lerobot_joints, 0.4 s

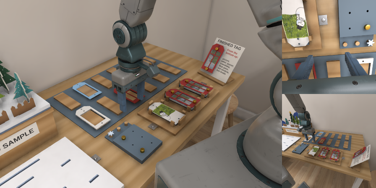R joints -18 35 -1 124 -1 21 -2, 451 119 62, 1 -1 -100, -34 94 -1, 68. Torso joints 561. Base. Camera -57 378 496, 71 -40 -58, -49 -87 1
{"j1.pos": -18.1, "j2.pos": 34.6, "j3.pos": -0.9, "j4.pos": 124.2, "j5.pos": -0.7, "j6.pos": 21.1, "j7.pos": -1.6, "grip.pos": 62, "t1.pos": 560.8, "forward.pos": 0.0, "left.pos": 0.0, "turn_left.pos": 0.0}

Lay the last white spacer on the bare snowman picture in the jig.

{"j1.pos": -25.9, "j2.pos": 40.5, "j3.pos": -1.0, "j4.pos": 111.0, "j5.pos": 0.6, "j6.pos": 28.2, "j7.pos": 5.0, "grip.pos": 62, "t1.pos": 560.8, "forward.pos": -0.3, "left.pos": 0.0, "turn_left.pos": 0.0}
